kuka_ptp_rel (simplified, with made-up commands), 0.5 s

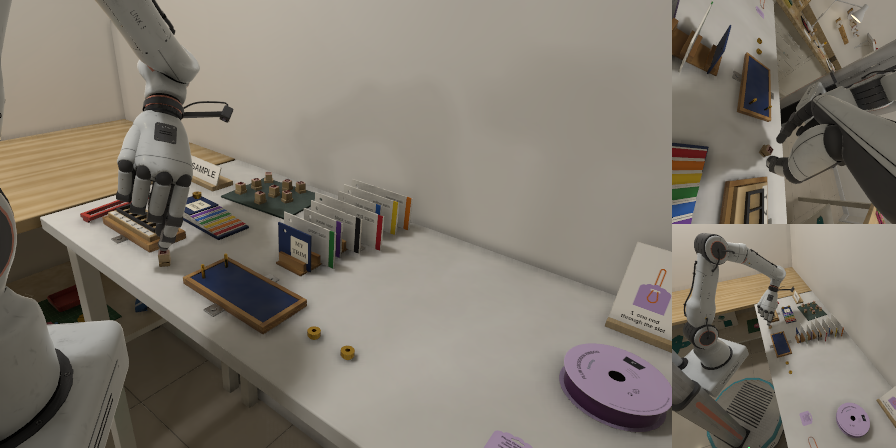R joints 15 28 102 -41 112 113, 429 -115 59, -10 28 -96, -98 -20 4, 13, tips 30 40 177, 30 92 178, 8 57 91, -14 53 84, -30 53 77. Torso joints 523. Base. Camera -332 -272 444, 88 -17 -44, -17 -98 4

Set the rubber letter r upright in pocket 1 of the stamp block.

PTP_REL {A1 -2.83, A2 -1.53, A3 2.45, A4 -0.40, A5 -4.14, A6 8.04}
GRIP(13.3)
